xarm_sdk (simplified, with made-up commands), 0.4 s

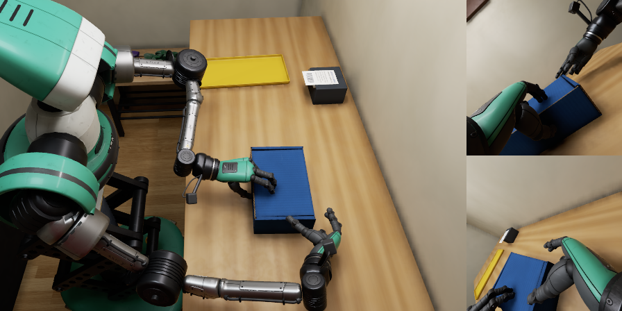R 624 -171 947, -29 92 -25, 94 23 -27, 96, tips 15 -12 123, 24 106 124, 6 106 126, -10 40 66, -21 39 59. L 507 -75 927, 59 -7 -80, -79 10 -60, 58, tips 15 -11 124, 24 -82 125, 7 -84 125, -10 -41 64, -22 -39 58. Base. Camera 398 -630 1775, 4 63 -78, 100 -6 0
right.set_servo_cartesian([624.1, -171.4, 946.6, -132.9, -68.8, 58.7])
right.set_gripper_position(850)
right.move_thumb(15.3, -12.1, 122.7)
right.move_index(23.8, 105.9, 124.2)
right.move_middle(6.3, 106.2, 125.7)
right.move_ring(-9.5, 40.1, 66.0)
right.move_little(-21.0, 39.3, 59.3)
left.set_servo_cartesian([506.6, -75.0, 927.0, -143.2, 0.1, -97.2])
left.set_gripper_position(510)
left.move_thumb(15.2, -10.6, 124.5)
left.move_index(23.6, -82.2, 125.2)
left.move_middle(6.5, -84.0, 125.3)
left.move_ring(-9.7, -40.7, 63.8)
left.move_little(-21.7, -39.2, 58.1)
base.move(0.0, 0.0, 0.0)

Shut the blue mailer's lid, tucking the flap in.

right.set_servo_cartesian([624.5, -171.4, 946.3, -132.8, -68.8, 58.6])
right.set_gripper_position(847)
right.move_index(23.8, 106.9, 124.2)
right.move_middle(6.2, 105.8, 125.6)
right.move_ring(-9.6, 40.2, 66.1)
right.move_little(-21.6, 39.5, 59.4)
left.set_servo_cartesian([507.1, -75.2, 924.4, -143.6, 0.1, -97.2])
left.set_gripper_position(376)
left.move_thumb(15.0, -12.1, 124.4)
left.move_index(23.7, -82.2, 125.5)
left.move_middle(6.3, -70.5, 123.6)
left.move_ring(-9.8, -40.9, 63.3)
left.move_little(-21.5, -39.2, 58.2)
base.move(0.1, 0.0, 0.0)
